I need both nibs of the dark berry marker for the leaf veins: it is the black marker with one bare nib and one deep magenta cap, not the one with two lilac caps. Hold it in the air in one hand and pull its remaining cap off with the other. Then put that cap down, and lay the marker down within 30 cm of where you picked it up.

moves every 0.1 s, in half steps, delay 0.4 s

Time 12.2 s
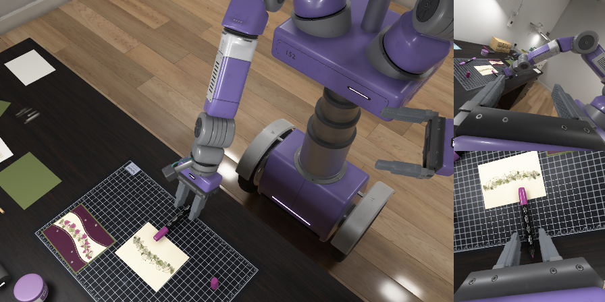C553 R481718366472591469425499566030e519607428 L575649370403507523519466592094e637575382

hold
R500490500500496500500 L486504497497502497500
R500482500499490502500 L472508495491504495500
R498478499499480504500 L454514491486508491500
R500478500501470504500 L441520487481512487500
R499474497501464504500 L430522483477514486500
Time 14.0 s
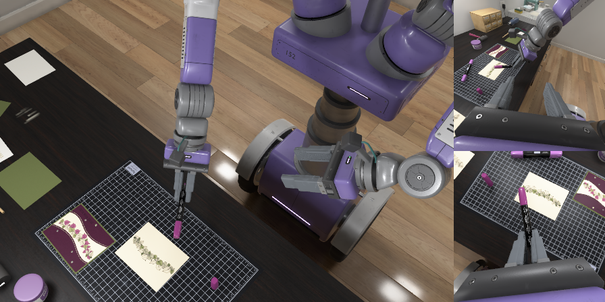C553 R480703366489588454401489502013e497601448 L533663361421549536543502590052e611578378

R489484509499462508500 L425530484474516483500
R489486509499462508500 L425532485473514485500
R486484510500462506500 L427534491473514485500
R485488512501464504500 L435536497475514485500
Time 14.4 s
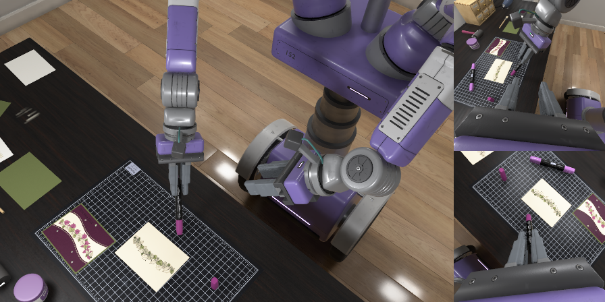C553 R478698368497588452405484475013e488605458 L516668357432565534554513583040e596582378

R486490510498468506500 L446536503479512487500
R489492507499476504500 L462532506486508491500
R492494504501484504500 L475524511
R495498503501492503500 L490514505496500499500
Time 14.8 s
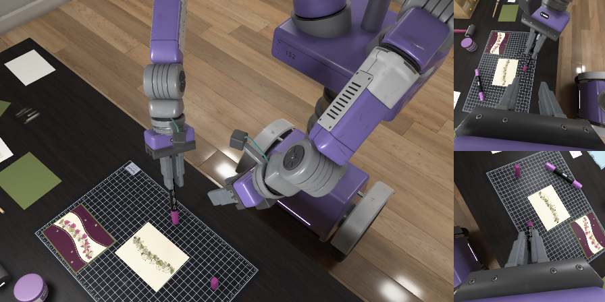C553 R475694370506588452416479450013e483611465 L500675354444578527565521573040e579590382

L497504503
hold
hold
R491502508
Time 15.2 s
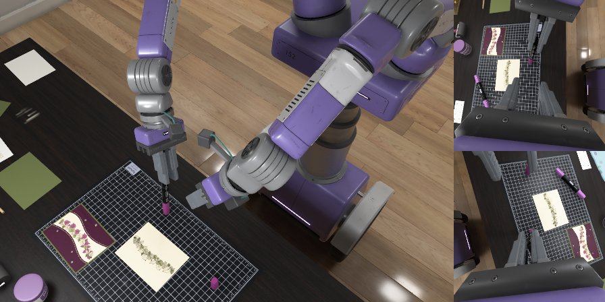C553 R473692372512588454428476435013e481615467 L491682356452585522571524566040e569596386

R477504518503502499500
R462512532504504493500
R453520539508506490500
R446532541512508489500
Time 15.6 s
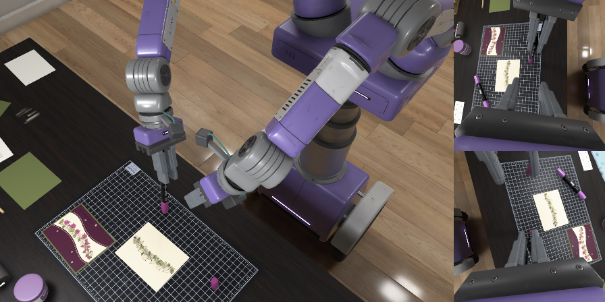C553 R473692372512588454428476434013e481615467 L491683356452585521571524566040e569596387

R446540541513510487500
R455550540514510484500
R462556538513512485500
R473560531510510489500
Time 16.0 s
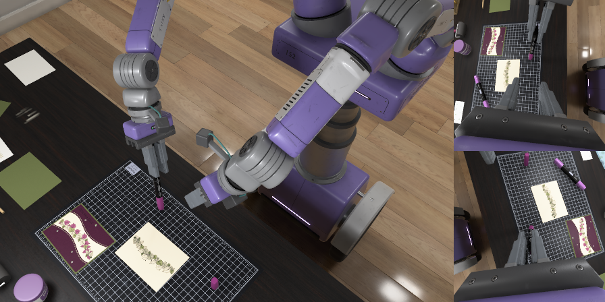C553 R466694377515588456426480436013e479618471 L491682356452585521571524566040e569596387

R482558523509506492500
R489552515506504496500
R493544508
R496534505500500500500
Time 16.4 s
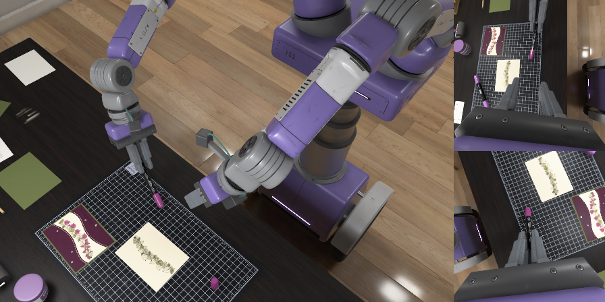C553 R456704386521590463420494441012e479628470 L491683356452585521571524566040e569596387

R499522502500500500514
R500516500
hold
hold
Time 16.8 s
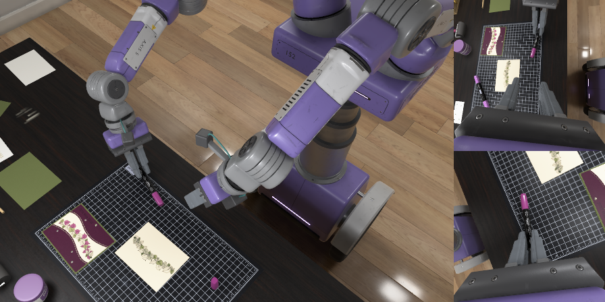C553 R453715390524591465418500443012e480637467 L491683356452585521571524566040e569596387

hold
hold
hold
hold
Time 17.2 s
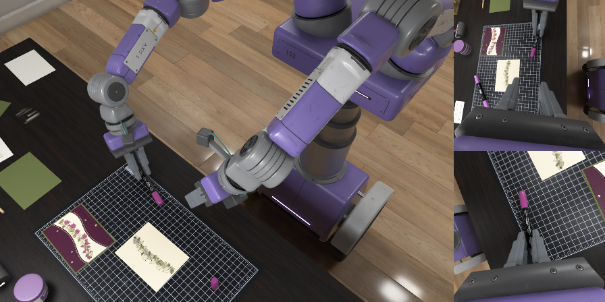C553 R453717390524591465418500443022e480639467 L491682356452585521571524566040e569596387

hold
hold
R499500502500500500474
hold
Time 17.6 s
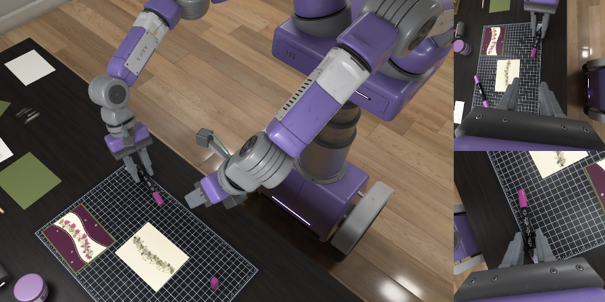C553 R453718390524591465418500443026e481639467 L491682356452585521571524566040e569596387

R502500501
hold
R500500500
hold
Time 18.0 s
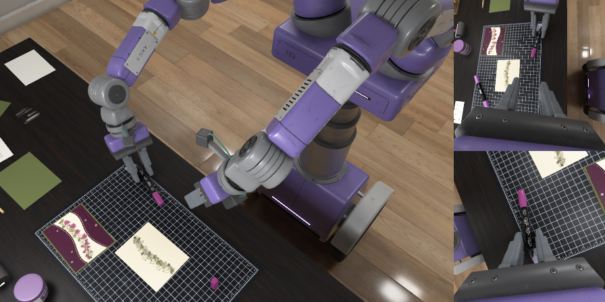C553 R453718390524591465418500443026e481639467 L491683356452585521571524566040e569596387

hold
hold
R503482499499500502500
R504462495496498505500e491458516
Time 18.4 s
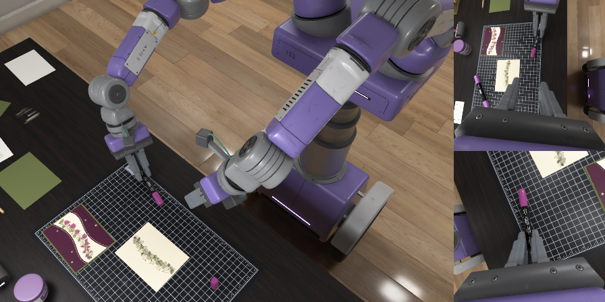C553 R453718390524591465418500443013e480639467 L491683356452585521571524566040e569596387

R510436489493494508500
R524418478491490509500
R542416461489488513500
R558430447487488515500
R567450438487490513500
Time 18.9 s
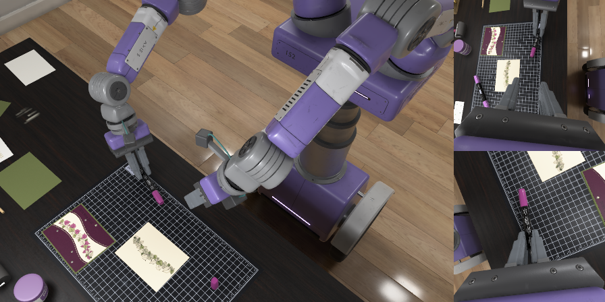C553 R453714390523591465418498443013e479635469 L491683356452585521571524566040e569596387

R566468440490492511500
R554482453492492510500
R535488470494494506500
R515494486
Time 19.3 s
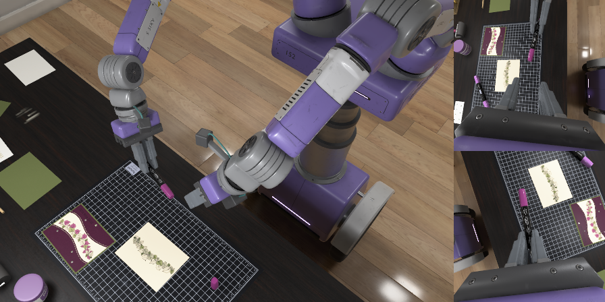C553 R461698382517590459424486437013e479621471 L491683356452585521571524566040e569596387

R504498495
hold
hold
L493512502501500503500
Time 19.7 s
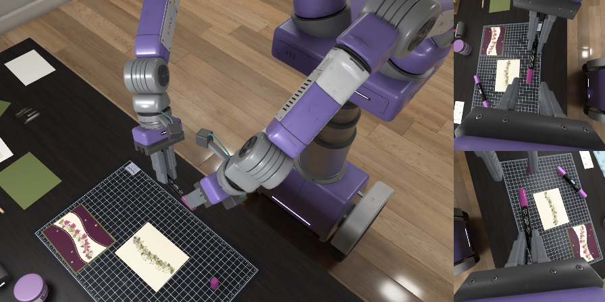C553 R473693372513588454428476434013e481615467 L491683356452585521571524566040e569596387

L485524506503500503500
L480536508
L478538509502502501500
L482530509
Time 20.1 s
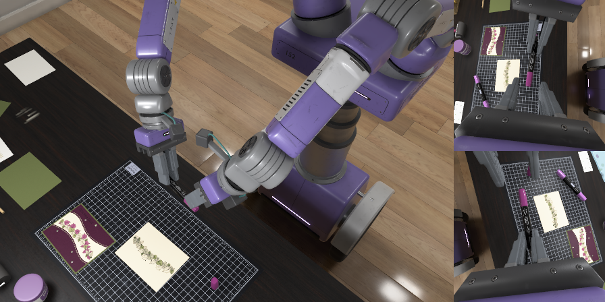C553 R473692371513588454429476434013e481615467 L491683356452585521571524566040e569596387

L488520504501500503460
L493510502
hold
L500502500
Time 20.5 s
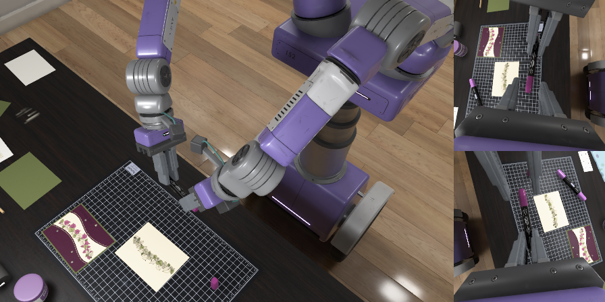C553 R473692371513588454429476434013e481615467 L487689358451584523571524566040e566603386

hold
hold
R502500501
hold
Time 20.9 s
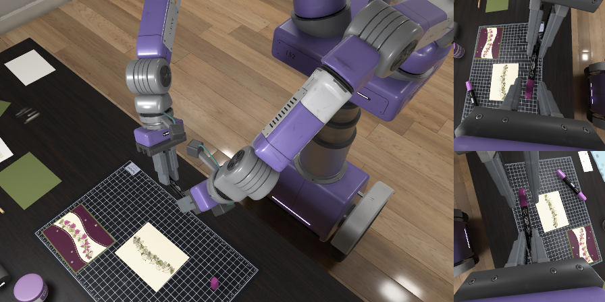C553 R473692371513588454429476434013e481615467 L485692358450583523571524566026e565605385

hold
R499500502 L503500497
R496500505 L507500492
R493500508 L511500485
R487500513 L518500478
R484502518501500503500 L524502472
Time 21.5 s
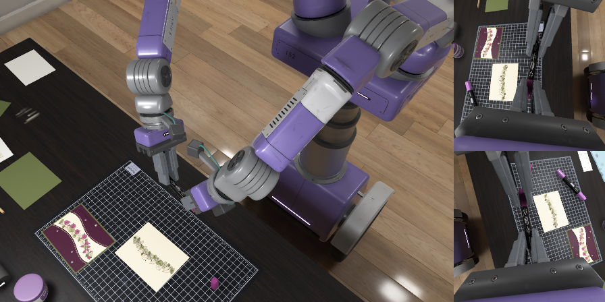C553 R473692371513588454428476434013e481615467 L485692358450583524571524566013e565606385

R487498515 L520500477
R491498509 L516500482
R491500509 L516500482
R493500508 L513500485
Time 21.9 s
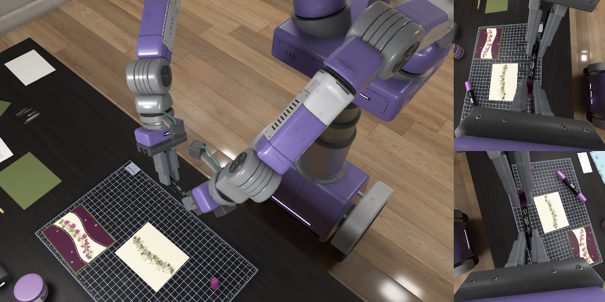C553 R473693372513588454428476434013e481615467 L487692357450583524571524566013e566606384

R496500507 L510500489
R497500503 L507500492
L503500497
hold
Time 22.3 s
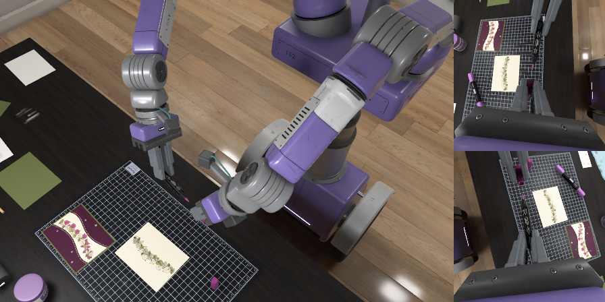C553 R470692375512588454429476434013e480615470 L491692352450583523571524566013e568606382

hold
hold
L502510501501494498500
L506520500506486496500
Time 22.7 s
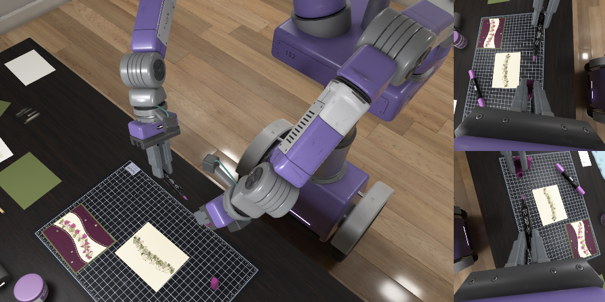C553 R469692375512588454429476434013e480615471 L493692350450583523571524566013e569606381

L508534501510478495500
L509544499511472493500
L509550499513468492500
L506552500513466492500
L505552497513464492500
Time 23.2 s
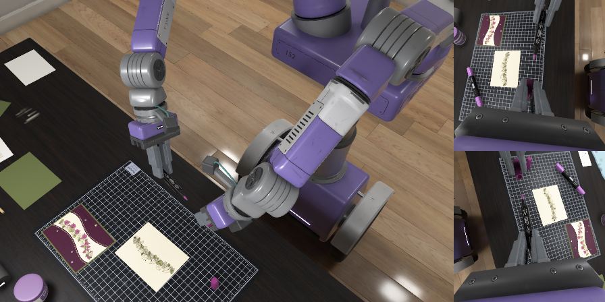C553 R469692375512588454429476434013e480615471 L493694351450584522568522570013e569606381

L503552499513466492500
L503546499511470491500
L502540501509476492500
L500532500505486497500
